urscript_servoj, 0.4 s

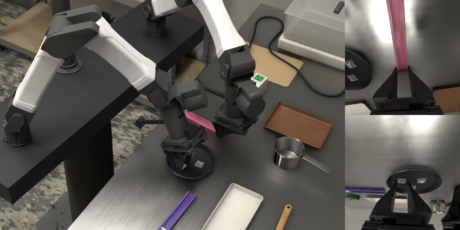R joints 35 29 108 18 109 34, 431 -82 18, 52 -3 -86, 7 100 0, 28. L joints 28 50 69 56 93 28, 450 83 14, 10 2 -100, -1 100 2, 28. Camera 964 -940 1150, -40 60 -69, 82 58 3
servoj([0.6029, 0.4998, 1.8906, 0.3075, 1.8969, 0.5972]) # right
rq_move(160) # right
servoj([0.4855, 0.8773, 1.2050, 0.9818, 1.6316, 0.4920]) # left
rq_move(160) # left

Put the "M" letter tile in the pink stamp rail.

servoj([0.6029, 0.4906, 1.8906, 0.3205, 1.8969, 0.5972]) # right
